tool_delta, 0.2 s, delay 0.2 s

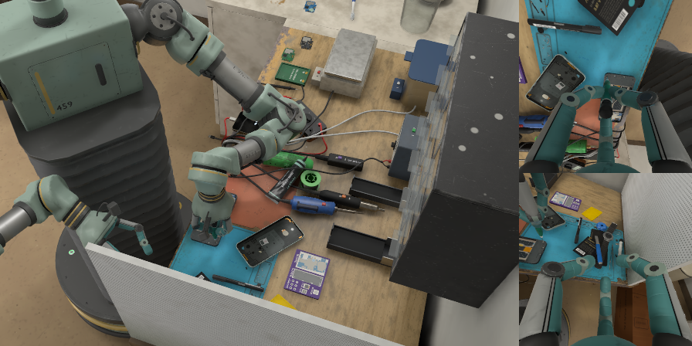R -250 1118 552, 78 50 -38, -51 15 -85, 36, tips 0 -26 146, 23 13 147, -22 12 146. L -89 1165 663, 0 100 0, -94 0 -35, 7, tips 0 14 146, 10 -5 147, -8 -3 146. Base. Camera 1259, 1 82 58, 100 -1 0

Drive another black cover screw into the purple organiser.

R500500500500500500501t500501500i499500499m500500500 L496500503500500405523t500467476i471522472m528522473 B500500500
